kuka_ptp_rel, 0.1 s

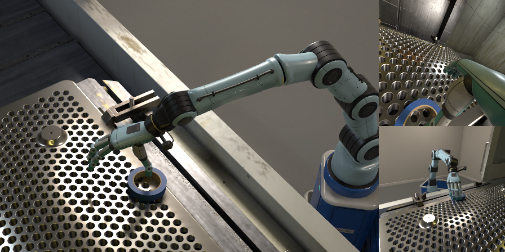R joints -31 19 12 67 -17 34 35, 986 425 1049, 18 20 -96, 97 14 20, 114, tips 18 -24 140, 25 135 142, 5 136 142, -15 136 138, -33 131 117. Camera 648 1501 2446, 9 -67 -74, -99 -15 2

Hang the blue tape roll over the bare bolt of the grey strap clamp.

; hold
